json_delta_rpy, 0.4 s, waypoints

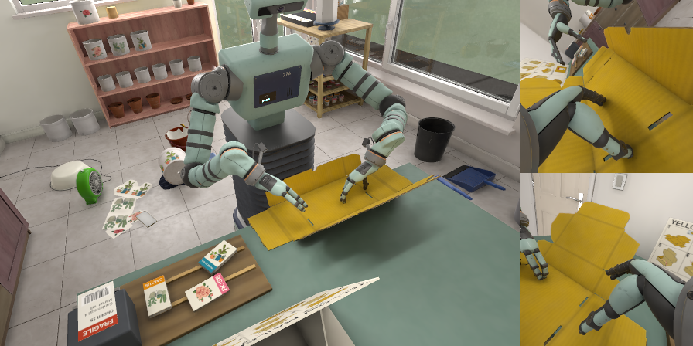R 517 -164 875, 4 53 -85, 97 18 15, 81, tips 13 -11 103, 18 89 104, 4 90 105. L 512 64 793, 1 -2 -100, -13 99 -2, 81, tips 14 9 103, 18 -90 104, 7 -89 105. Base. Camera 1093 -466 1467, -75 28 -60, 41 91 -9

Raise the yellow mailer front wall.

{"right": {"position": {"x": 66.8, "y": -46.2, "z": -34.3}, "rotation": {"roll": 15.0, "pitch": 1.3, "yaw": -1.5}, "thumb": {"thumb_x": 0.0, "thumb_y": 0.0, "thumb_z": 0.4}, "index": {"index_x": 0.0, "index_y": 0.2, "index_z": 0.1}, "middle": {"middle_x": 0.0, "middle_y": 0.2, "middle_z": 0.0}}, "left": {"position": {"x": 1.8, "y": 1.4, "z": -9.4}, "rotation": {"roll": 0.8, "pitch": 0.3, "yaw": 0.5}, "grip": 0.88, "thumb": {"thumb_x": -5.0, "thumb_y": -4.0, "thumb_z": 1.0}, "index": {"index_x": -0.2, "index_y": 0.0, "index_z": 0.1}, "middle": {"middle_x": -4.1, "middle_y": 4.2, "middle_z": 2.1}}, "base": {"forward": 0.6, "left": 0.0, "turn_left": 0.0}}
